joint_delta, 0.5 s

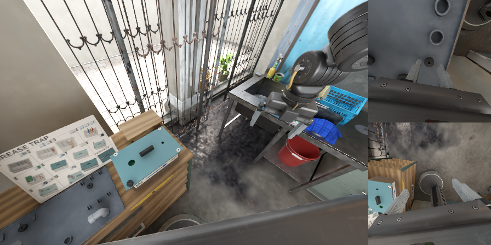R joints 145 54 -126 139 -75 28 -156, 358 -350 431, 0 0 -100, -58 -81 0, 110. L joints 56 96 -125 108 -22 -13 -151, 132 601 53, 0 0 -100, -89 -46 0, 41. Torso joints 896. Base. Camera 128 -11 770, 66 -10 -74, -15 -99 0

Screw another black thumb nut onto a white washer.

L487492493486521507505500 B500500500
